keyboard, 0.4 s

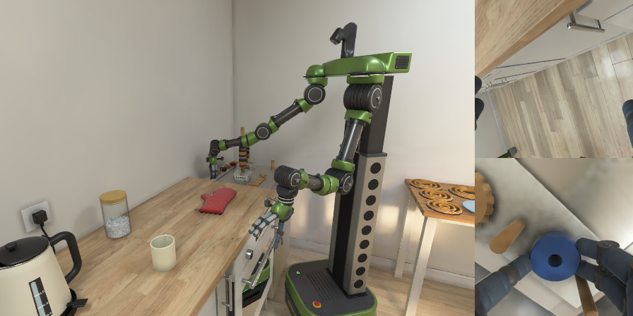R -183 627 1735, 0 100 0, 41 0 -91, 37, tips 0 -27 145, 12 28 146, -12 26 146. L 97 531 791, -54 74 -40, 59 68 44, 126, tips 0 75 145, 12 -74 147, -12 -74 147. Base. Camera 1513, 0 28 96, 100 1 0

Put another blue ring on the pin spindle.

R> d17 r75 s2 x15 thumb 0 1 0 index 0 -1 0 middle 0 -2 0
